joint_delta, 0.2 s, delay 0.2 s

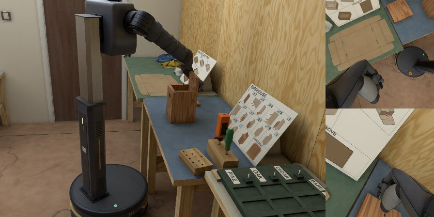R joints 56 13 -88 52 24 -62 94, 653 -141 50, 0 -1 -100, 86 -52 0, 0, tips 21 44 80, 18 48 125, 6 43 75, -10 40 66, -22 38 59. L joints 21 63 -23 114 78 -100 17, 352 333 255, -66 7 -75, -69 33 64, 0, tips 21 -44 80, 18 -48 125, 6 -43 74, -10 -40 66, -22 -39 60. Torso joints 859. Base. Camera -845 -1369 723, 64 67 -39, 74 -67 6

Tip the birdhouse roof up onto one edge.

R500500500501500500500500t501500500i500500500m500500500r500500501l500500500 L554428460497495496379500t500500500i500500500m500500500r500500499l500500501
